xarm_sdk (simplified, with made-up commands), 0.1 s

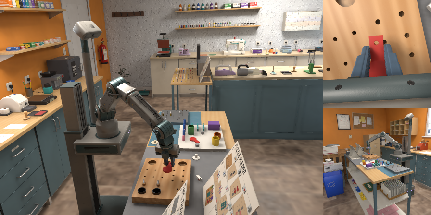R 500 -396 108, 7 26 -96, 96 -28 0, 21. Base. Camera 592 -1512 814, -10 94 -34, 99 9 -4
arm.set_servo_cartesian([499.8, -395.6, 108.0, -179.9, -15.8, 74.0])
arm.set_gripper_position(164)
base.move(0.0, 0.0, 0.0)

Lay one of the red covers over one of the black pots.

arm.set_servo_cartesian([476.3, -442.3, 106.8, -179.9, -15.8, 80.0])
arm.set_gripper_position(88)
